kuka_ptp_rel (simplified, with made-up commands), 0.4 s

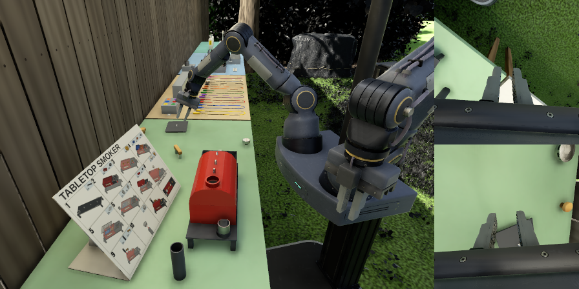R joints 9 42 -51 83 48 40 34, 501 -550 135, 38 -8 -92, 87 -33 38, 28. L joints 17 -12 -7 114 -21 71 2, 272 387 298, 0 0 -100, -34 94 0, 16. Torso joints 574. Base. Camera 618 729 675, -20 -85 -48, -97 23 -1

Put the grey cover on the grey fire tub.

R: PTP_REL {A1 13.83, A2 9.11, A3 -1.22, A4 -17.26, A5 11.75, A6 8.74, A7 36.33}
